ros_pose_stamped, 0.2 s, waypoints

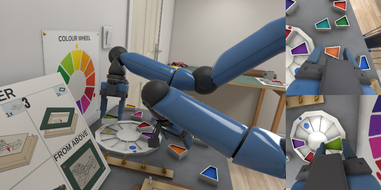R 651 -301 871, 4 30 -95, 99 -14 0, 55. L 417 -194 856, -41 -46 -79, -74 67 0, 70. Base. Camera 545 393 1182, -1 -95 -30, -100 -2 7
right_pose: {position: {x: 0.6508, y: -0.3010, z: 0.8714}, orientation: {x: -0.747, y: -0.646, z: -0.116, w: 0.100}}
right_gripper: {position: 0.0552}
left_pose: {position: {x: 0.4173, y: -0.1938, z: 0.8563}, orientation: {x: 0.384, y: -0.864, z: 0.131, w: 0.297}}
left_gripper: {position: 0.0702}
base: {forward: 0.0000, left: 0.0000, turn_left: 0.000}

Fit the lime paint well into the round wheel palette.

right_pose: {position: {x: 0.6539, y: -0.2721, z: 0.8704}, orientation: {x: -0.646, y: -0.747, z: -0.100, w: 0.115}}
right_gripper: {position: 0.0442}
left_pose: {position: {x: 0.4172, y: -0.1937, z: 0.8563}, orientation: {x: 0.384, y: -0.863, z: 0.135, w: 0.299}}
